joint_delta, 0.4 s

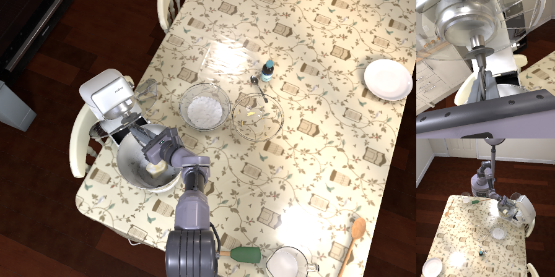R joints -23 32 105 88 59 40, 513 414 263, 24 91 -34, 93 -31 -18, 5. Torso joints 42. Camera 206 36 1302, 33 14 -93, 39 -92 0

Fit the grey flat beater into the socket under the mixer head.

R499498497496496509495
